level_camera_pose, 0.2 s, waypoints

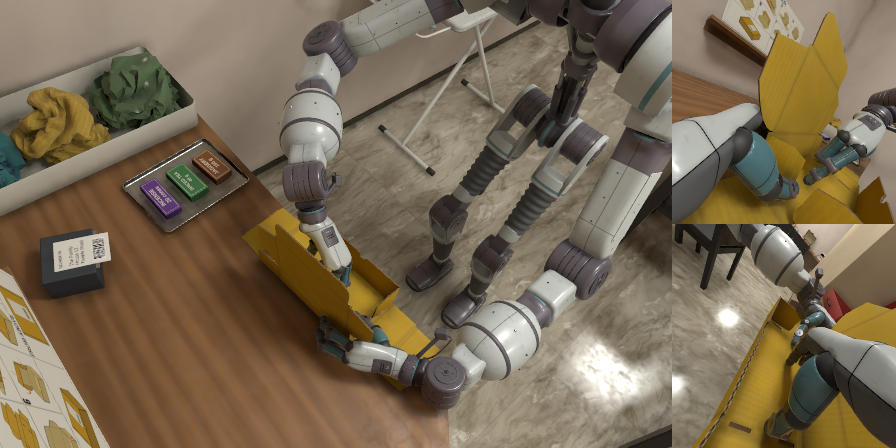R 76 1092 608, -15 98 -11, 61 0 -79, 67, tips 21 -2 153, 22 116 155, 8 54 93. L 118 1083 493, -45 40 80, 89 25 38, 61, tips 21 -17 154, 30 -99 155, 6 -98 155. Base. Camera 1895, 8 82 57, 100 -10 0
R519773402485598489561500421067t500500500i500500500m500500500 L529771373455540580589525538061t500500500i500500500m500500500 B500500500

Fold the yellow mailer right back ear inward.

R519776403483598493561505421064i502495501 L528773375454539580589526538060t501500499i500502500
